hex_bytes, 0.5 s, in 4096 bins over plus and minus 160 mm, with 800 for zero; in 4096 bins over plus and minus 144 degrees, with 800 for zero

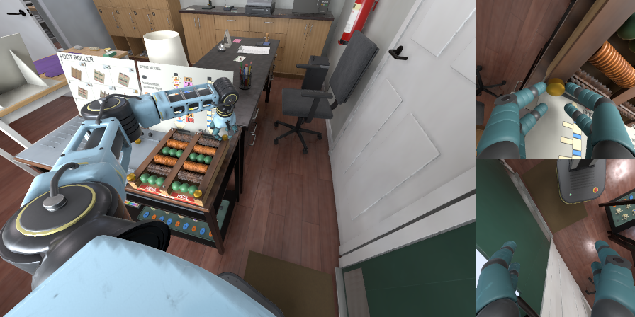R 396 286 -23, 0 100 0, -74 0 67, 112, tips 19 -66 131, 19 66 131, -19 66 131, -19 -66 131. L -62 471 556, -10 96 26, -94 -1 -33, 26, tips 18 21 131, 19 -21 131, -19 -20 131, -19 22 131. Base. Head 33 49. Camera 549, 0 75 66, 100 0 0

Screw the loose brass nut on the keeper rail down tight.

8008008008008008000008008008008008008008008008008008008008007DD8088277FF88BF8380576F7D28008EB7A08008E27A680071E7AC800800800800800
